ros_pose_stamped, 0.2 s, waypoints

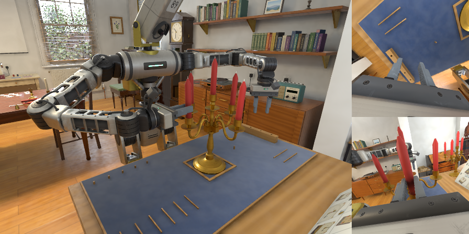R 427 -60 1108, 0 100 4, 100 0 0, 19. L 425 377 1014, 0 0 -100, -66 -75 0, 43. Base. Camera 941 -453 1316, -78 52 -35, 56 83 -1
right_pose: {position: {x: 0.4265, y: -0.0604, z: 1.1075}, orientation: {x: -0.489, y: -0.488, z: -0.513, w: 0.509}}
right_gripper: {position: 0.0194}
left_pose: {position: {x: 0.4247, y: 0.3766, z: 1.0137}, orientation: {x: -0.935, y: 0.356, z: -0.001, w: 0.001}}
left_gripper: {position: 0.0426}
base: {forward: 0.0000, left: 0.0000, turn_left: 0.000}

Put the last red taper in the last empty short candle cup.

right_pose: {position: {x: 0.4260, y: -0.0601, z: 1.1019}, orientation: {x: -0.489, y: -0.489, z: -0.513, w: 0.509}}
right_gripper: {position: 0.0165}
left_pose: {position: {x: 0.4245, y: 0.3764, z: 1.0140}, orientation: {x: -0.935, y: 0.356, z: -0.001, w: 0.001}}
